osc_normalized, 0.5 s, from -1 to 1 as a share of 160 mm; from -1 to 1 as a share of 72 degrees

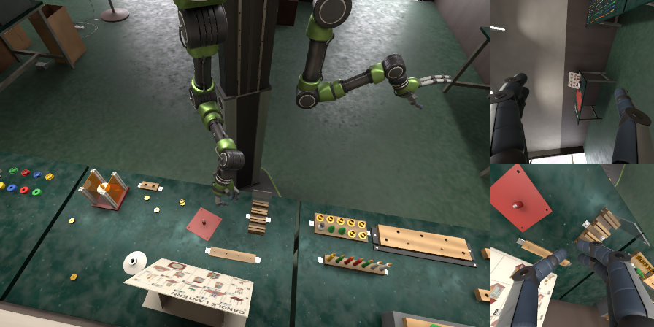R 344 -249 200, 13 17 -98, -23 96 14, 14, tips 0 -16 145, 12 15 147, -12 15 146. L 339 665 512, 49 86 -14, -7 -12 -99, 126, tips 0 75 145, 12 -74 147, -12 -74 147. Base. Camera 818 -401 1176, -53 24 -81, 38 92 3

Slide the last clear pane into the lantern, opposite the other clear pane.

[-0.096, 0.741, -0.075, 0.004, -0.161, 0.443, 0.78, 0.000, 0.000, 0.000, 0.000, 0.000, 0.000, 0.000, 0.000, 0.000, -0.002, 0.000, 0.001, 0.000, 0.000, 0.000, -1.00, 0.000, 0.000, 0.000, 0.000, 0.000, 0.000, 0.000, 0.000, 0.000, 0.000, 0.000, 0.000]
